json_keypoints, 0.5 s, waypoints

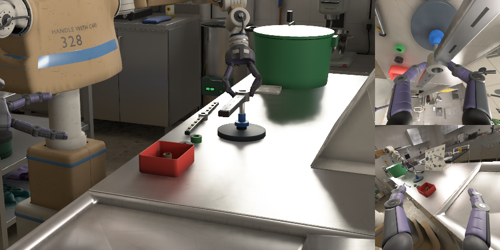R 371 -462 223, 56 82 -14, 75 -57 -34, 126, tips 0 -74 146, 0 74 147. L 487 256 131, 29 -41 -87, 82 58 0, 36, tips 0 26 145, 0 -27 146. Base. Camera 1250 -1435 585, -47 83 -29, 87 49 0
{"right": {"points": [304.3, -560.2, 239.8, 316.5, -420.4, 248.0, 425.9, -503.5, 198.2], "thumb": [0.0, -74.4, 146.1], "index": [0.0, 73.6, 146.7]}, "left": {"points": [452.4, 305.1, 235.5, 509.9, 272.5, 131.5, 463.7, 240.0, 131.4], "thumb": [0.0, 26.2, 145.0], "index": [0.0, -26.9, 146.3]}, "base": [0.0, 0.0, 0.000]}

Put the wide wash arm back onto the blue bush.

{"right": {"points": [304.2, -560.1, 240.0, 316.4, -420.4, 248.1, 425.8, -503.5, 198.3]}, "left": {"points": [452.1, 305.6, 178.7, 503.7, 268.3, 74.9, 469.3, 244.6, 74.7], "thumb": [0.0, -1.4, 133.0], "index": [0.0, 15.3, 125.3]}, "base": [0.0, -0.1, 0.000]}
